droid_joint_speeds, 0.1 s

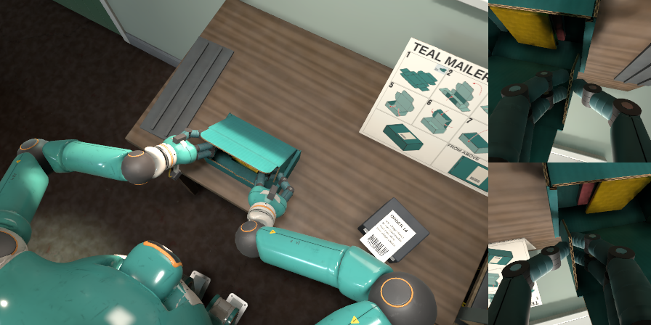R joints 97 54 -108 131 18 -69 35, 473 -99 123, 75 17 -64, -8 98 17, 0, tips 0 -7 144, 12 6 146, -12 7 147. L joints 44 45 -46 130 -163 80 160, 482 105 128, 74 -21 -63, 13 98 -17, 3, tips 0 11 145, 12 -9 146, -12 -9 147. Torso joints 482. Base. Camera 244 -221 1042, 23 22 -95, 50 -86 -8

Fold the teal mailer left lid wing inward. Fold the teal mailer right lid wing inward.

[0.00, 0.00, 0.00, 0.00, 0.00, -0.01, 0.00, 1.00, 0.000, 0.000, 0.000, 0.000, 0.000, 0.000, 0.000, 0.000, 0.000, 0.00, 0.11, 0.07, 0.27, 0.12, 0.14, -0.05, 0.81, 0.000, 0.092, 0.001, 0.000, -0.074, 0.000, 0.000, -0.073, 0.002, 0.000, 0.000, 0.000, 0.00]
